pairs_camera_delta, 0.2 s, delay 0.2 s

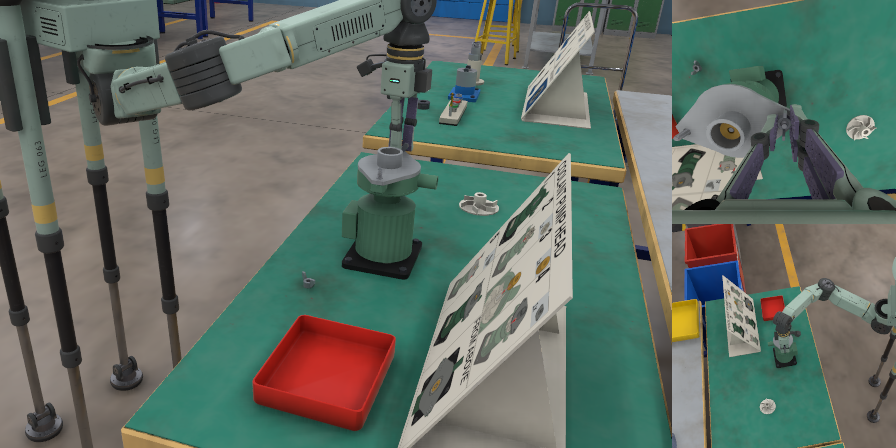R 114 -149 1175, -3 90 44, 44 -38 81, 15. Base. Camera 585, 3 -90 -44

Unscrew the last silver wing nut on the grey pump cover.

position x=+1 y=+0 z=+1 rotation rx=+0.6 ry=-20.4 rz=-10.0 grip=+28 | base forward=+0 left=+0 turn_left=+0.0
